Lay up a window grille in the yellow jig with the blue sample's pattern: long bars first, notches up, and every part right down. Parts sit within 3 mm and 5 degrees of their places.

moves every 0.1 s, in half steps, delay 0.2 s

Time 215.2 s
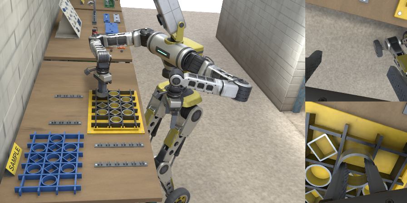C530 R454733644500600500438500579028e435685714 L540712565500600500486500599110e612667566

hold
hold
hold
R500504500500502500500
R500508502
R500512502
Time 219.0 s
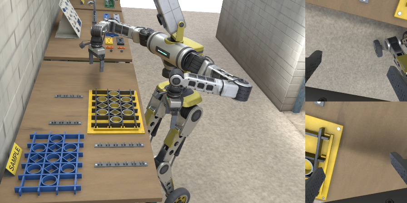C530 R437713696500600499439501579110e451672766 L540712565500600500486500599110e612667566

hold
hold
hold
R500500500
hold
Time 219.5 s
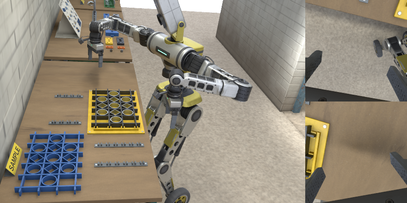C530 R435712701500600499439501579110e454671770 L540712565500600500486500599110e612667566

hold
hold
hold
hold
hold
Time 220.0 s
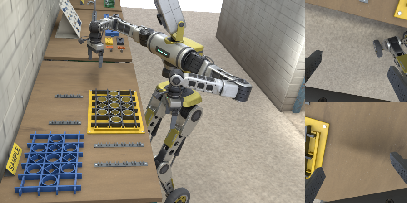C530 R435712701500600499439500579110e454671770 L540712565500600500486500599110e612667566

hold
hold
hold
hold
hold
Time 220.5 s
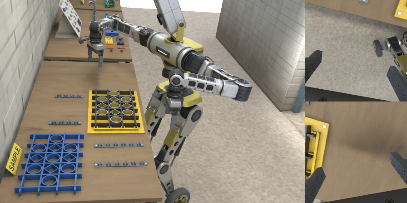C530 R435712701500600499439500579110e454671770 L540712565500600500486500599110e612667566

done
